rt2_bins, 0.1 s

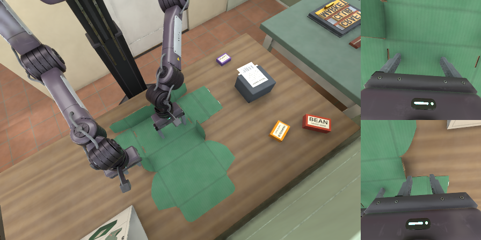R 561 -181 76, 0 0 -100, -1 -100 0, 43. L 494 30 17, 22 0 -98, -1 -100 0, 99. Base. Camera 786 -40 732, -39 15 -91, 54 84 -9

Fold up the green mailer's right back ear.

0 128 140 128 128 128 128 154 128 128 128 128 128 128 24 128 128 128
